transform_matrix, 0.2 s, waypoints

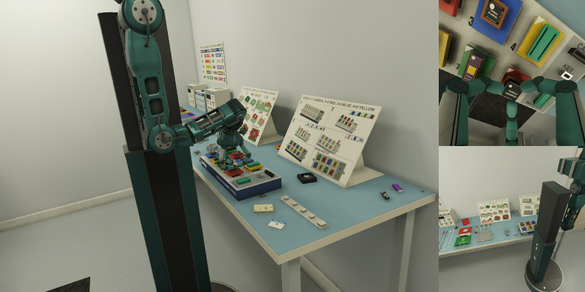R -4 255 75, 0 0 -100, 100 -1 0, 33, tips 0 -24 135, 22 13 137, -22 13 137. Base. Camera 934 -130 509, -89 32 -32, 37 92 -11
matrix: 0.010 1.000 0.004 -0.004 1.000 -0.010 0.001 0.255 0.001 0.004 -1.000 0.075; gripper: 0.033; thumb: 0.000 -0.024 0.135; index: 0.022 0.013 0.137; middle: -0.022 0.013 0.137
base: 0.000 0.000 0.000

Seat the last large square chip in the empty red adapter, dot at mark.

matrix: 0.010 1.000 0.001 -0.002 1.000 -0.010 0.000 0.255 0.000 0.001 -1.000 0.072; gripper: 0.018; index: 0.019 0.011 0.135; middle: -0.019 0.011 0.135
